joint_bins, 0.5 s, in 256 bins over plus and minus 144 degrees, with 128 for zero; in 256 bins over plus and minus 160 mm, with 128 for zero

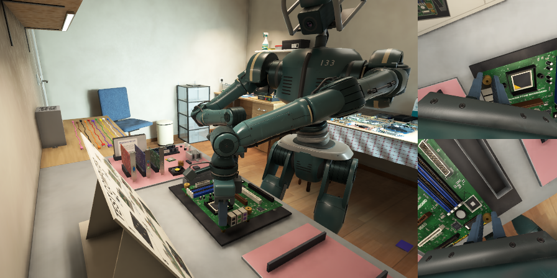R joints 38 41 -60 125 -125 103 110, 326 -152 56, -1 0 -100, -66 -75 0, 19. L joints 86 -7 -119 38 -70 70 -5, 574 -7 57, 0 0 -100, -74 -67 0, 22. Torso joints 418. Base. Camera 1000 319 443, -71 -63 -31, -66 75 1

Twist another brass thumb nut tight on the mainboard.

128 128 128 128 128 128 128 29 129 128 125 128 131 127 158 29 128 128 128 128
